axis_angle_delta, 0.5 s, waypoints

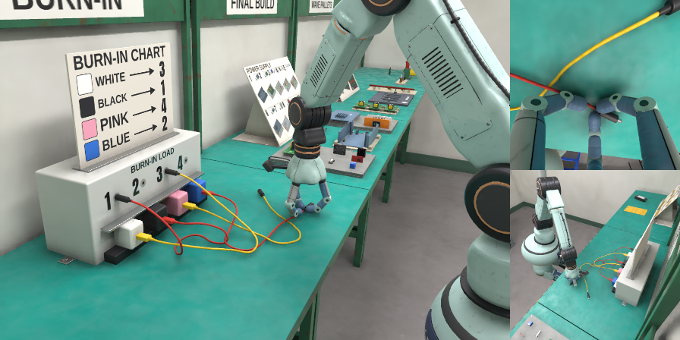R 243 -357 781, -2 -3 -100, -62 -78 3, 14, tips 0 -21 130, 10 5 131, -11 6 131. Base. Camera 351 603 1254, 1 -93 -36, -100 -2 3

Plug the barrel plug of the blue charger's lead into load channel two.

position: -0.1 -0.1 1.1; rotation: -0.53 0.84 0.14 0.3; gripper: 0.0; thumb: 0.0 0.7 -0.1; index: -0.8 -0.4 -0.4; middle: 0.8 -0.4 -0.4
base: 0.0 0.0 0.0
